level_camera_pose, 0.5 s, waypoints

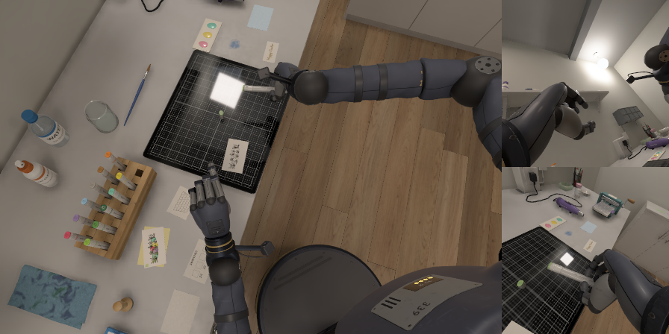R 70 772 484, -32 95 0, 10 3 99, 3, tips 18 33 106, 18 57 108, 7 45 63, -10 43 56, -22 41 51. L -73 669 216, -19 10 98, 5 99 -10, 17, tips 15 -25 124, 15 -69 125, 6 -44 75, -10 -40 66, -21 -39 60. Camera 881, 1 95 32, 100 -2 0
R517693371468595500510503599003t500500500i500500500m500500500r500500500l500500500 L482667304481510598505599490017t500500500i500500500m500500500r500500500l500500500

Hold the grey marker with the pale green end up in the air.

R511681350473595485474508596001t501511494i503488493m500499500r500501499l500501499 L489669313481511598506599490017t500501500i500499500r499500501
